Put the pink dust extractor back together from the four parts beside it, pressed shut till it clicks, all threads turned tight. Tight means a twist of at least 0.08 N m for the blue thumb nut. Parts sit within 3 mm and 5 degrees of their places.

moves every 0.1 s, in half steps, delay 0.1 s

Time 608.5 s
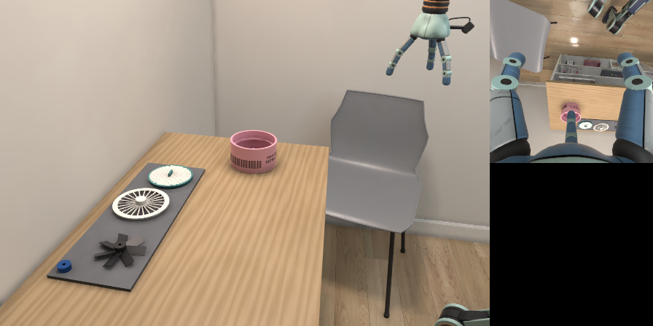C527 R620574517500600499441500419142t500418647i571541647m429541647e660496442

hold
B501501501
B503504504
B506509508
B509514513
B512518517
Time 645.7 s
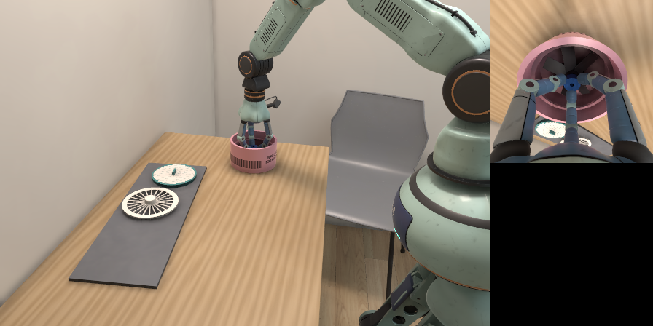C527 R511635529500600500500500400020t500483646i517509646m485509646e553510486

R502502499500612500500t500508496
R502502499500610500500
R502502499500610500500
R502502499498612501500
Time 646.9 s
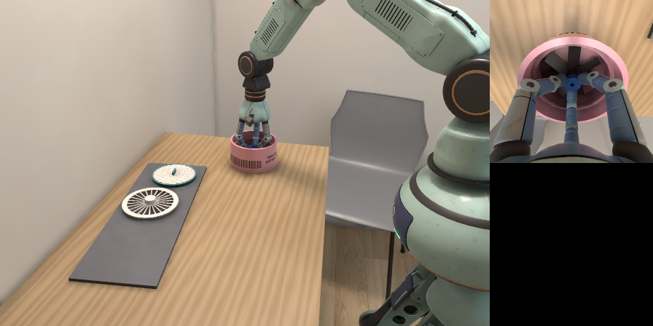C527 R512635529500600500439500580020t500483646i517510646m486510646e553510486

R498502501500610500500i491496496
R498502501501612502500
R498502501501610502500t500508497i490496496
R499502503500610500500i489495495m511494495
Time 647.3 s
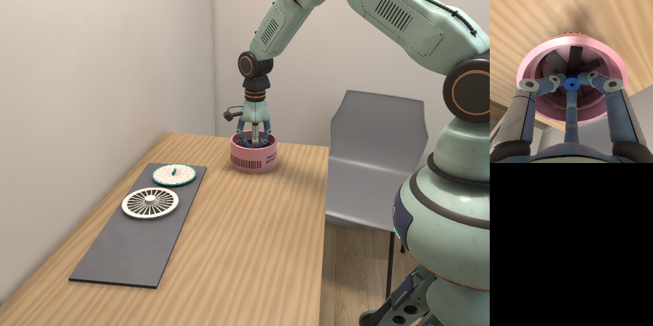C527 R511635529500600500507500600021t500482646i517509646m485509646e553510486

R499502503500610500500
R499502503501610502500t500509496
R499502503501610502500m510495495
R499502504500608500500i490496496
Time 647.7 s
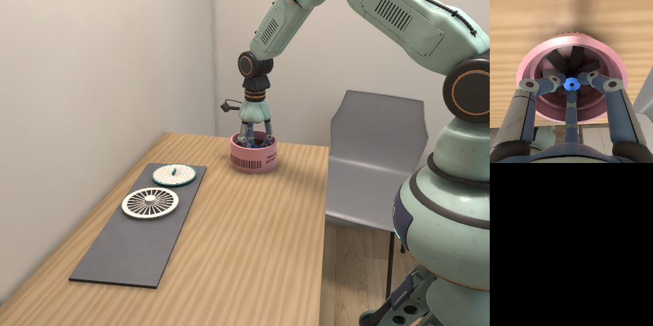C527 R511635529500600500579500562020t500482646i517509646m485509646e553510486

R499502504500610500500
R501502504500610500500
R501502504500608500500
R501502504500582500500
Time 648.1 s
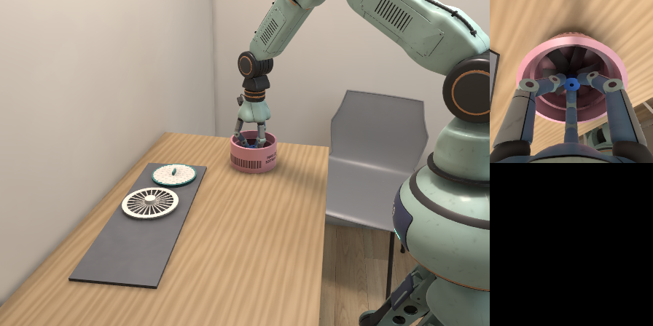C527 R511635529500600500597500474020t500482646i517509646m485509646e553510486

R503502503500552500500t500506497i493497497m509497496
R503502503502518499500t500502499i498499499m503499499
R503502501502488499500t500499500i501500500m499500500
R503502501500446500500t500497500i503501500m498501500
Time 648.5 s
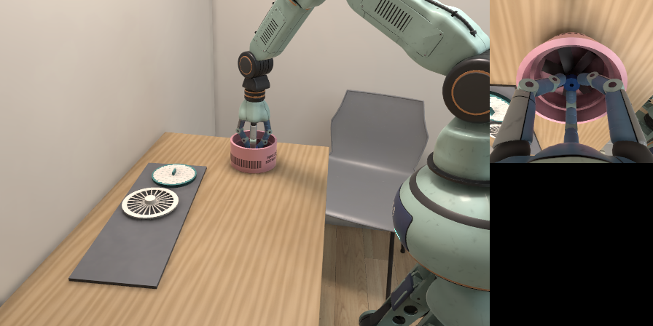C527 R511635529500600500585500447022t500481646i517510646m483509646e553510486

R503502501500410500500t500495500i505502500m496503500
R501500502500394500500t500493500i506503500m495505500
R498500501500392500500t500494500i504502501
R500500500500392500500t500497500m497502500
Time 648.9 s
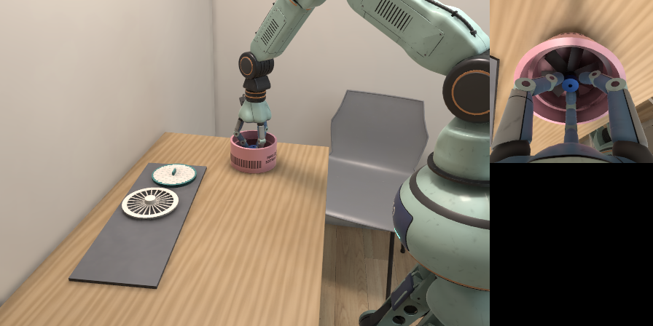C527 R511636529500600500600500498031t500476646i520512646m480511646e553510486

R500500500502394499500
R501500502502392499500
R500500500500394500500
R500500500500392500500
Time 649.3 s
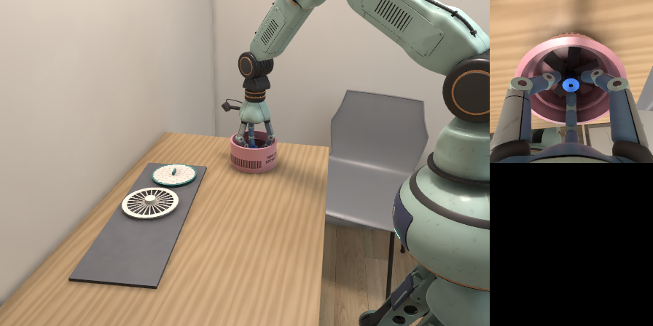C527 R511636530500600500563500578037t500473646i523513647m477513646e553510486

R500500500500394500500
R500500500499392498500
R500500500499396498500
R500500500500394500500
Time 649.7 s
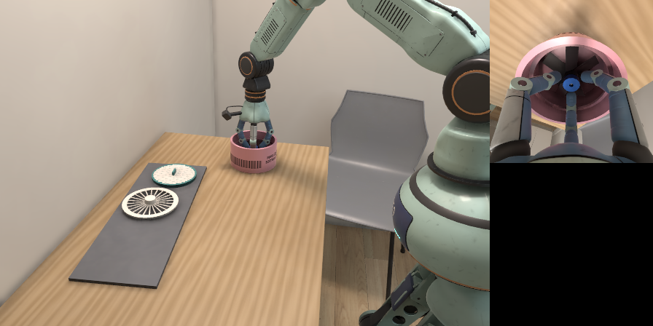C527 R511636529500600500488500599037t500473646i523513647m477513646e553510486

R500500500500394500500
R500500500500392500500
R500500500500392500500
R500500500500394500500
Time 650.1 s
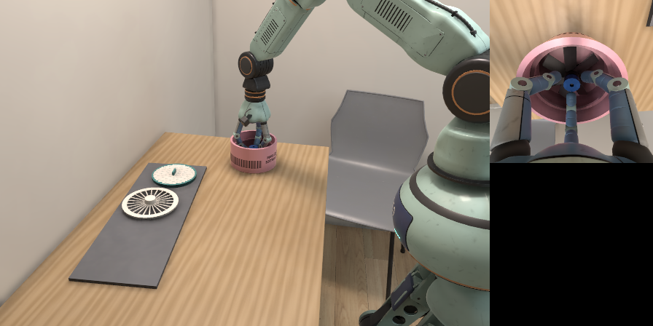C527 R511636529500600500427500568037t500473646i523513647m477513646e553510486

R500500500500392500500
R500500500502394499500
R500500500502394499500
R500500500500394500500
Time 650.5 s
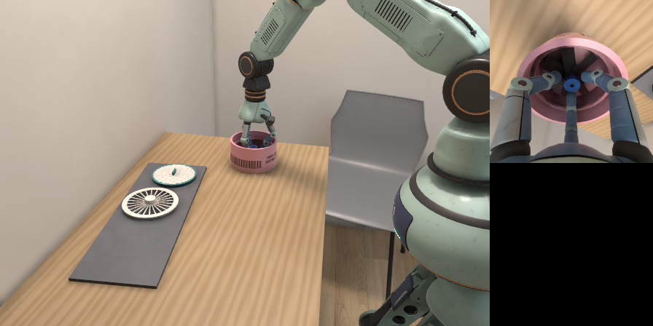C527 R511636529500600500401500485037t500473646i523513647m477513646e553510486

R500500500499394498500
R500500500500394500500
R500500500500392500500
R500500500502394499500
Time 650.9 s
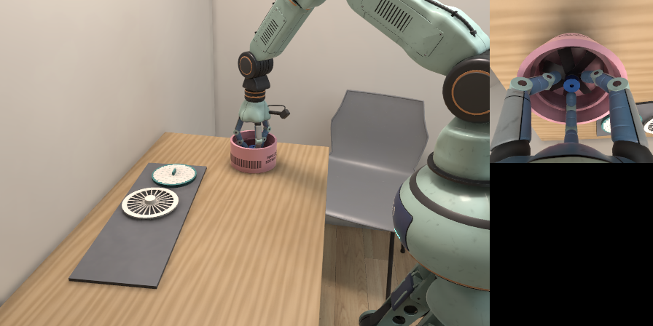C527 R511636529500600500434500425037t500473646i523513647m477513646e553510486

R500500500502394499500
R500500500500392500500
R500500500500398500500t500504500i495498500m504498500
R500500500500422500500
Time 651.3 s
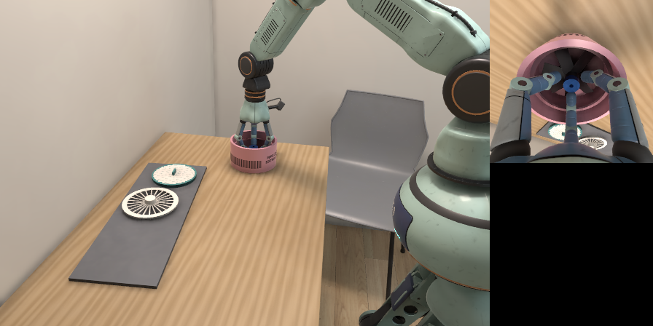C527 R511636529500600500518500402037t500473646i523513647m477513646e553510486

R500500500500448500500t500504500i495498500
R500500500500474500500t500504500i496498500m504498500
Rt500504500m504498500
Rt500501500i498498499m502499500
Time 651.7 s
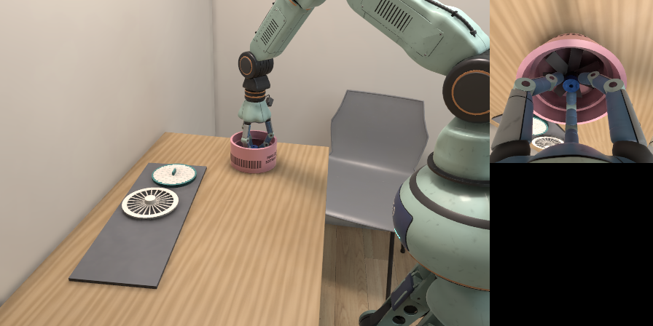C527 R511636529500600500549500413026t500479646i517510647m482511646e553510486

Rt500504498i492495496m507496497
R500500500500504500500t500509496i486492492m513493493
R500500500500522500500t500512494i483490490m516490490
R500500500500546500500
